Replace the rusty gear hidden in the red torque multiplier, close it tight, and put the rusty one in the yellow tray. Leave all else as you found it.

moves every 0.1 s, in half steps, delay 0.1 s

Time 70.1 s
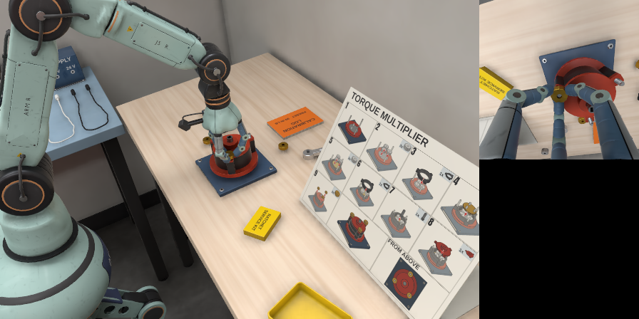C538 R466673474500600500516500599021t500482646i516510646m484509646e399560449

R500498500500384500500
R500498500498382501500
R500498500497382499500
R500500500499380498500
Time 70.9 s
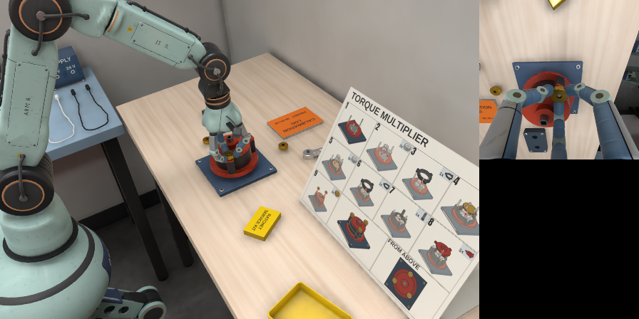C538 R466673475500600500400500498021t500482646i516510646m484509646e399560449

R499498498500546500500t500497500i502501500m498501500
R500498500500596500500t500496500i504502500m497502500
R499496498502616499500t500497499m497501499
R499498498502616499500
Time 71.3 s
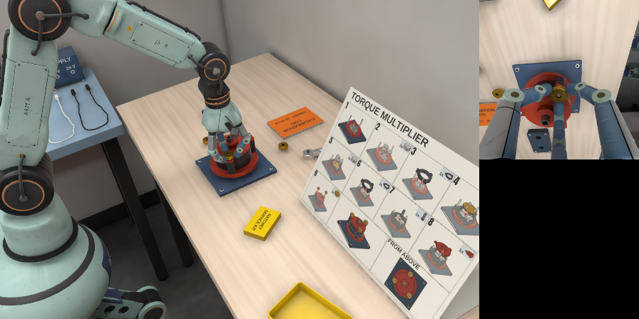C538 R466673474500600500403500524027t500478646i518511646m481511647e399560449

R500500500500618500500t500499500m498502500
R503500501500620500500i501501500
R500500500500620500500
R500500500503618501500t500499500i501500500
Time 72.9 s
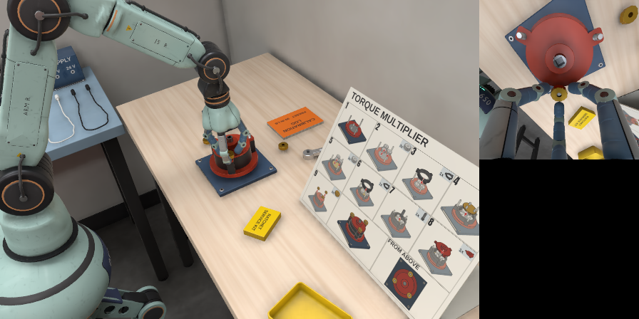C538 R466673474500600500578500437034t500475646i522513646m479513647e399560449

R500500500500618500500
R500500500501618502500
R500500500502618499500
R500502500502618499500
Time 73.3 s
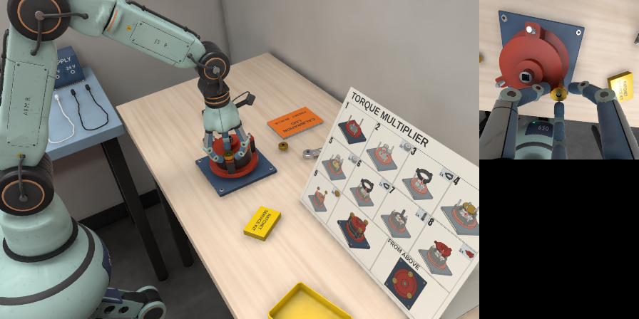C538 R466673474500600500500500400034t500475646i522513646m479513647e399560449

R498502501502618499500
R501502502500612500500t500504500i497498500m504497500
R501502502500568500500
R500502500500524500500i496498501m505497500
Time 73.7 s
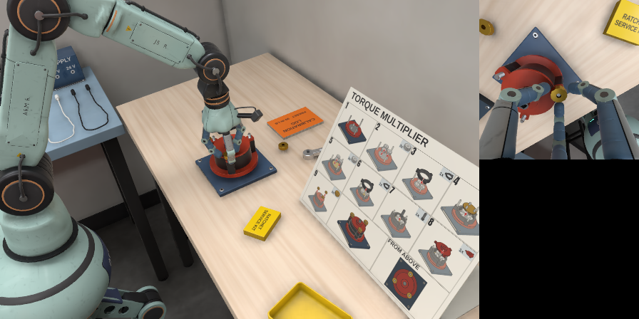C538 R466673474500600500423500436033t500476646i521512646m479512647e399560449

Rt500504501i496498501m505497500
Ri496497500m501500500
R500500500t500499500i495497499
Rt500508496i489493494m512493494
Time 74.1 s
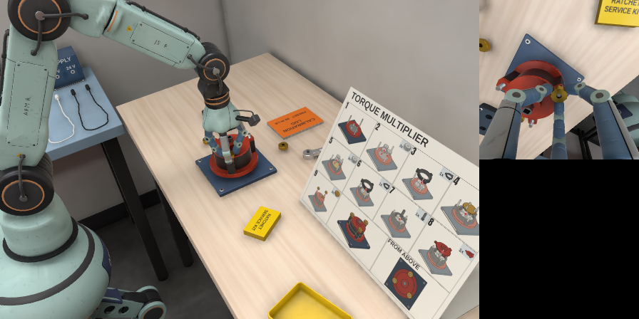C538 R466673474500600500417500445025t500480647i517510647m482510647e399560449

R500500500500492500500t500515492i481489488m521488488
R500500500500450500500t500517492i479488487m523487487
R500500500500406500500
R501498502498388501500t500517492i479487487m523488486
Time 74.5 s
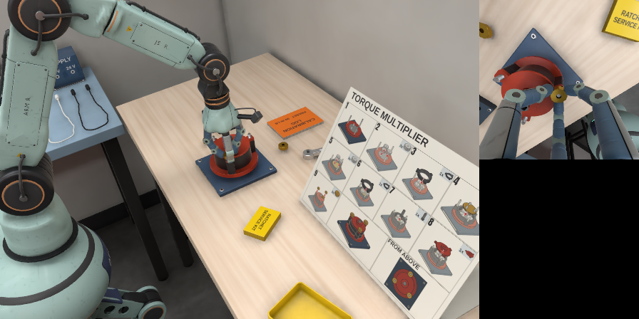C538 R466673474500600500433500426021t500481646i515509646m484508647e399560449

R501498502498380501500t500519490i476486484m526487483
R500500500500382500500t500521489i474484482m528485481
R500498500500382500500t500522488i473483480m529484479
R500498500499382498500
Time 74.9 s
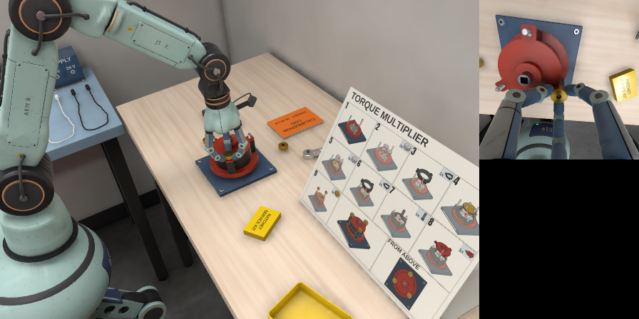C538 R466673474500600500516500401021t500481646i515509646m484509646e399560449

R500500500500380500500m529484480
R500498500498380501500
R500498500498380501500
R498498501500384500500
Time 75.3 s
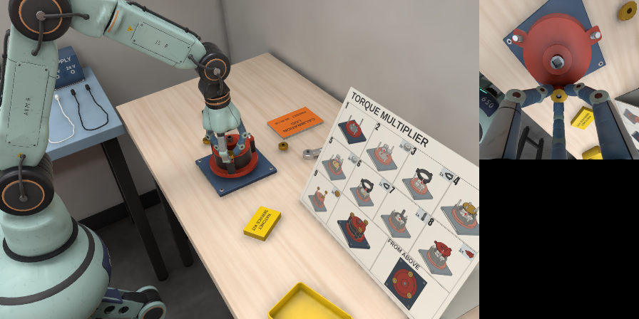C538 R466673474500600500587500451021t500481646i515509646m484509646e399560449

R500498500500382500500
R500498500499380498500
R500498500497380499500
R499498498498380501500
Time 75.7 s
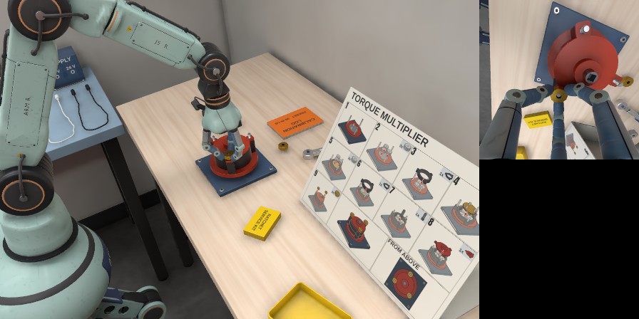C538 R466673475501600500593499538021t500481646i515509646m484509646e399560449

R500498500498380501500
R500498500500382500500
R499498498500382500500
R499498498497382499500
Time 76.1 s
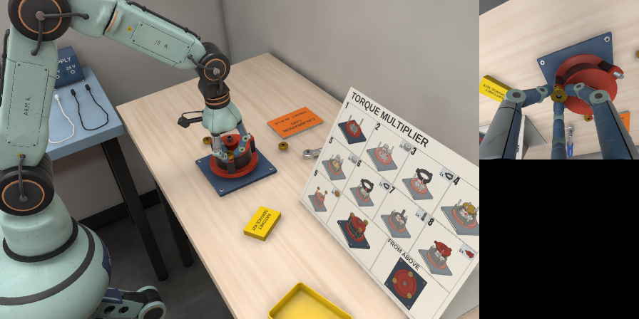C538 R466673475500600501529499596021t500481646i515509646m484509646e399560449

R500498500497382499500
R500498500498382501500
R500498500500382500500
R500498500500380500500
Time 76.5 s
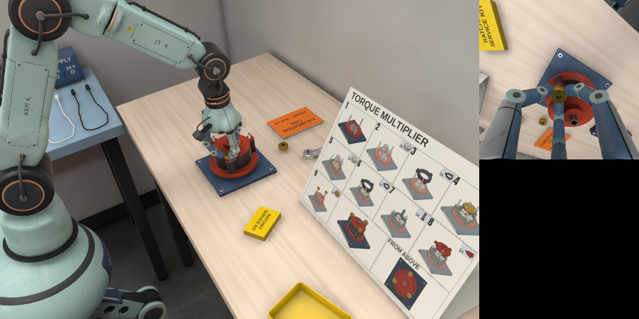C538 R466673475500600500443500582021t500481646i515509646m484509646e399560449

R500498500499382498500
R500498500497382499500
R500498500498390501500t500517492i479487487m523488486
R500498500500432500500t500506497i492495496m508496496
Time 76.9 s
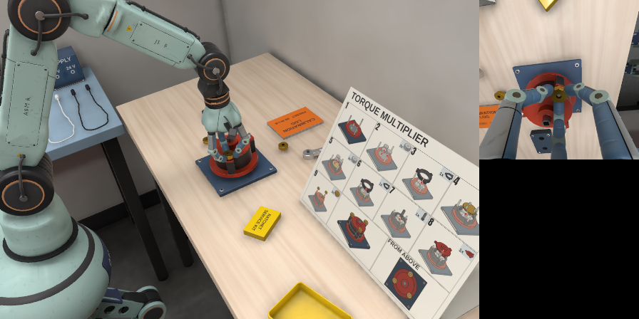C538 R466673474500600500400500507021t500481646i515509646m484509646e399560449

R500498500500484500500t500499500i501500500m499500500
R500498500500546500500t500497500i502501500m497501500
R500496500502594499500t500496500i504502500m496502500
R499496498502616499500
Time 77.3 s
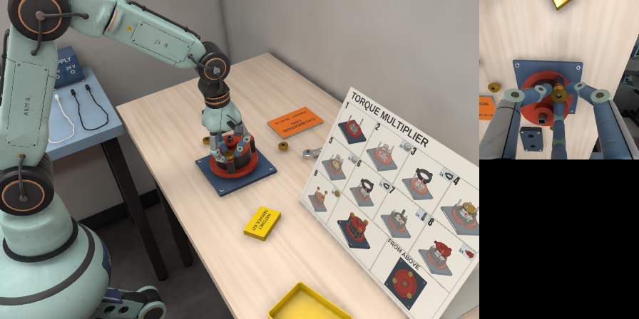C538 R466673474500600500401500513027t500478646i518510647m481510647e399560449

R499498498500618500500
R500500500500620500500i502501500m498502500
R500500500502618499500t500499500i502501500
R500500500503618501500
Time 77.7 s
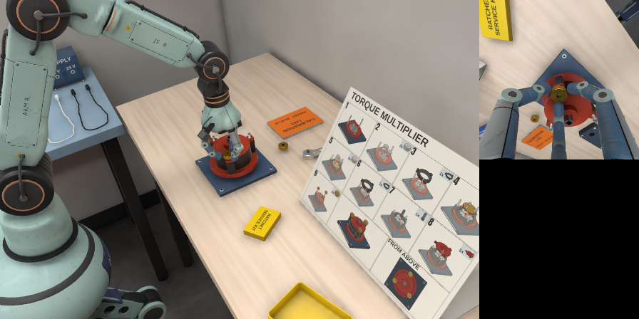C538 R466672474501600500448500585032t500476646i521512647m478512647e398560449

R500500500501616502500
R502500499501618502500
R500500500502620499500t500499501
R500500500502620499500
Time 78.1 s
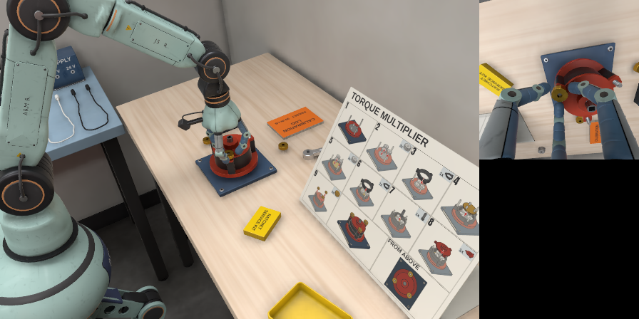C538 R466672474500600500533500594034t500475646i522513647m478513647e399560449

R500500500500620500500
R500500500501618502500
R500500500502620499500
R500500500502618499500
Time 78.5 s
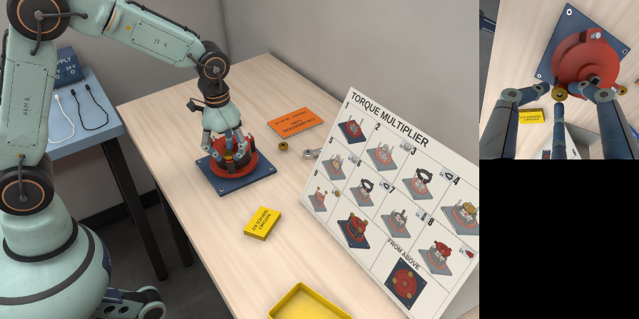C538 R466672474500600500595500532035t500474647i522513647m478513647e399560449

R500500500502616499500
R500500500500618500500
R500500500501618502500
R500500500503620501500
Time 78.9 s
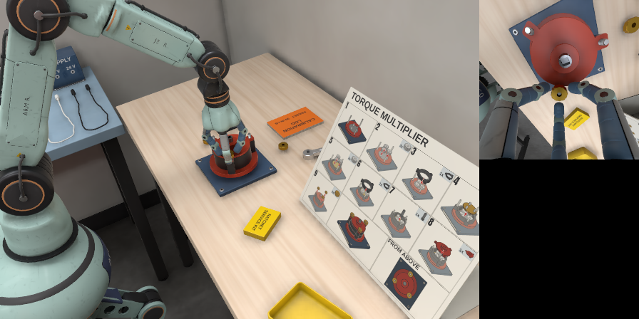C538 R466672474500600500584500446035t500474647i522513647m478513647e398560449

R500500500502618499500
R500500500502618499500
R500500500500618500500
R500502500500620500500
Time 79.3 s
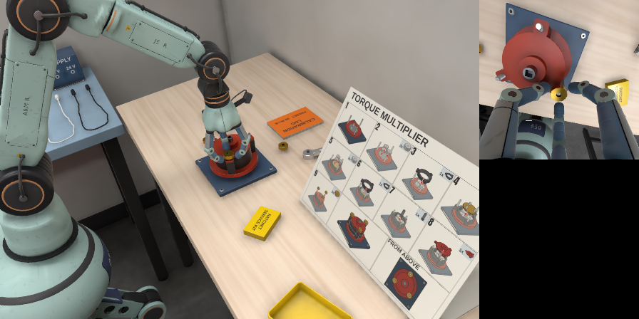C538 R466672474500600500510500401035t500474647i522513647m478513647e399560449

R501502502500618500500
R498502501502620499500
R498502501502608499500t500506500i496497500m505497500
R500502500500566500500
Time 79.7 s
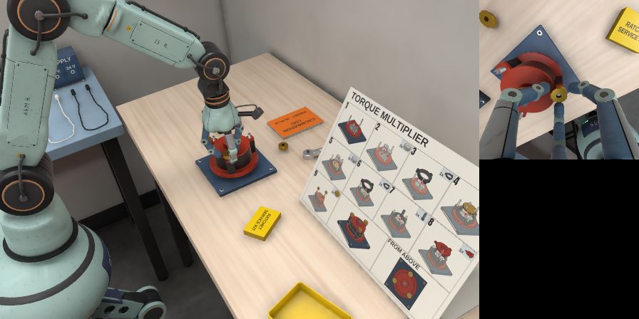C538 R466673474500600500429501429035t500475647i522513647m478513647e399560449

R501502502500524500500t500506500i495497500m505497500
Rt500501500i495498500m505497500
Rt500502499i499500499m501499499
R499500498t500510495i488494494m511493494
Rt500519490i478488486m522488486
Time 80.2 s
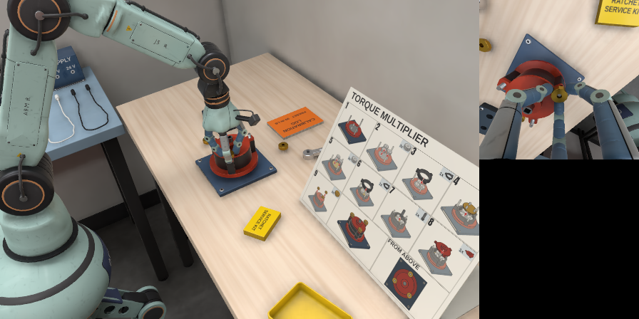C538 R466673475501600500417501445025t500480647i518510647m483510647e399560449

Rt500522489i475486484m525486484
R500498500t500517492i480489489m520489488
R500498500500474500500i481489489
R500498500498426501500
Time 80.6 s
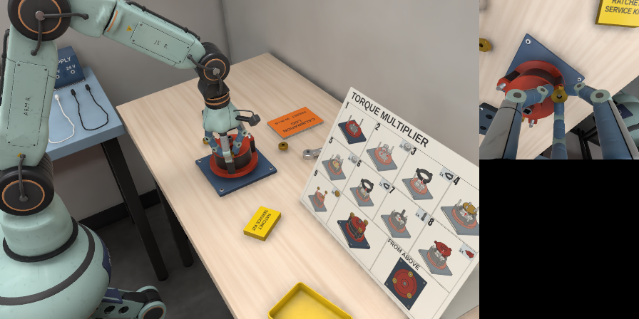C538 R466673475500600500418501443021t500482646i516509646m484509646e399560449

R500498500498392501500
R500498500500382500500t500518491i480487487m521488487
R499498498500384500500t500520490i477485485m524487485
R499498498499382498500t500522488i475484482m527485482
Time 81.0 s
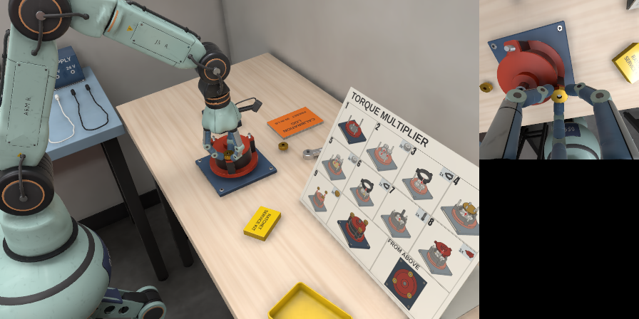C538 R466673475500600500483500401021t500482646i516510646m484509646e399560449

R500498500499382498500i473484481m528485481
R500498500498382501500
R500498500498382501500
R500498500498380501500
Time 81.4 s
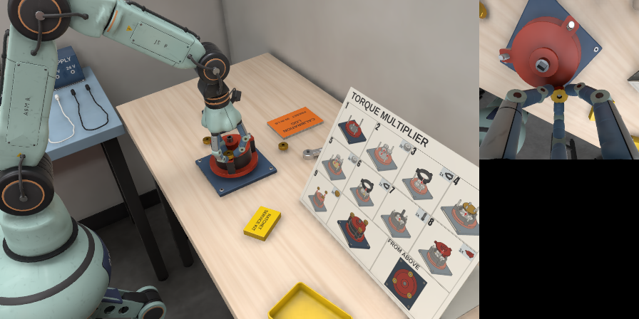C538 R466673475500600500566500425021t500482646i516509646m484509646e399560449

R500498500500382500500
R500498500500380500500
R500498500499380498500
R500498500497382499500
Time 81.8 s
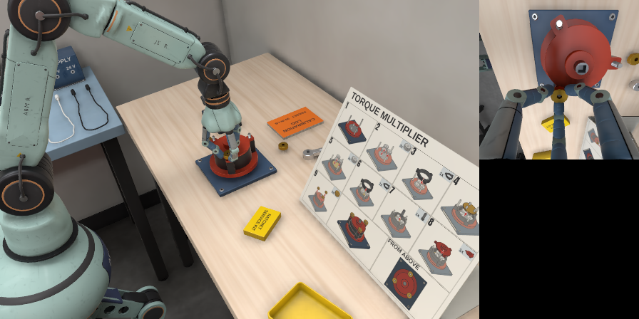C538 R466673474500600500600500506021t500482646i516510646m484509646e399560449

R500498500498382501500i474483482
R500498500498380501500
R500498500500382500500
R500498500500382500500
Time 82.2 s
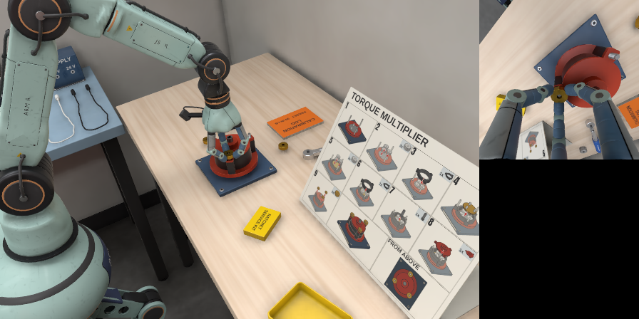C538 R466673474500600500559500581021t500482646i516509646m484509646e399560449

R500498500497380499500
R500498500497384499500
R500498500500382500500
R500498500500380500500
